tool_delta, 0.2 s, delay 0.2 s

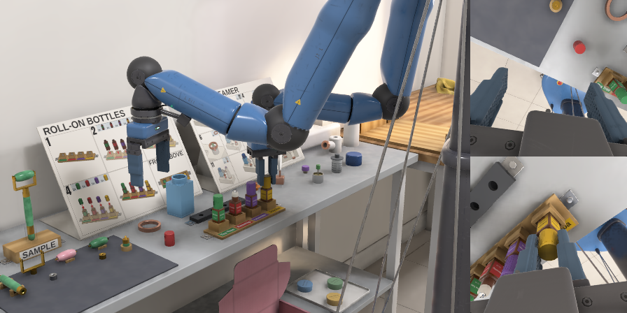R 76 592 1617, 0 100 0, 96 0 29, 23. L -195 474 1345, 0 100 0, 45 0 90, 94. Base. Camera 681, 0 31 95, 100 1 0

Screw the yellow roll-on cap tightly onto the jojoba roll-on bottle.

R501500501500500603477 L501500500 B500500500
